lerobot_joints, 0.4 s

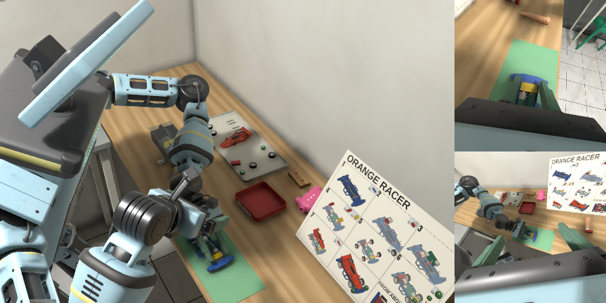R joints 77 60 -15 124 -75 82 1, 435 -228 373, 35 71 -61, 85 -51 -10, 110. L joints 103 20 -112 111 -156 40 68, 454 -72 39, 41 -61 -68, -83 -55 0, 39. Torso joints 431. Base. Camera 517 -883 1039, -3 78 -62, 100 2 -2
{"right_j1.pos": 76.8, "right_j2.pos": 60.4, "right_j3.pos": -15.2, "right_j4.pos": 123.8, "right_j5.pos": -75.0, "right_j6.pos": 81.7, "right_j7.pos": 0.9, "right_grip.pos": 100, "left_j1.pos": 103.3, "left_j2.pos": 20.4, "left_j3.pos": -112.2, "left_j4.pos": 110.8, "left_j5.pos": -155.9, "left_j6.pos": 40.0, "left_j7.pos": 67.7, "left_grip.pos": 35, "t1.pos": 431.1, "forward.pos": 0.0, "left.pos": 0.0, "turn_left.pos": 0.0}

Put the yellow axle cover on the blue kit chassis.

{"right_j1.pos": 76.8, "right_j2.pos": 60.4, "right_j3.pos": -15.2, "right_j4.pos": 123.8, "right_j5.pos": -75.0, "right_j6.pos": 81.7, "right_j7.pos": 0.9, "right_grip.pos": 100, "left_j1.pos": 102.7, "left_j2.pos": 20.4, "left_j3.pos": -112.2, "left_j4.pos": 110.3, "left_j5.pos": -156.3, "left_j6.pos": 39.8, "left_j7.pos": 67.6, "left_grip.pos": 27, "t1.pos": 431.0, "forward.pos": 0.0, "left.pos": 0.0, "turn_left.pos": 0.0}
